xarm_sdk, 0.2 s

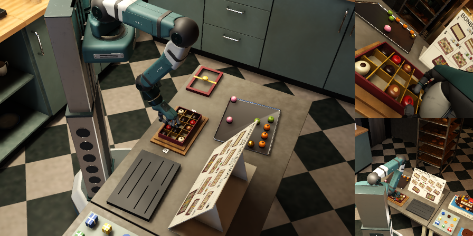R 285 -152 44, 0 0 -100, 80 -60 0, 17, tips 18 24 107, 18 67 108, 6 44 67. Base. Camera 228 -1265 1231, 6 70 -71, 100 -6 2
arm.set_servo_cartesian([285.4, -152.5, 44.4, 179.8, 0.0, 52.8])
arm.set_gripper_position(147)
arm.move_thumb(17.9, 23.7, 107.2)
arm.move_index(17.7, 66.8, 108.0)
arm.move_middle(6.5, 43.9, 66.7)
base.move(0.0, 0.0, 0.0)

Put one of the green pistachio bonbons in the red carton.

arm.set_servo_cartesian([285.2, -152.8, 44.7, 179.8, 0.1, 52.8])
arm.set_gripper_position(177)
arm.move_thumb(16.9, 22.8, 106.7)
arm.move_index(17.1, 70.9, 108.0)
arm.move_middle(6.5, 43.9, 72.3)
base.move(0.2, 0.0, 0.0)
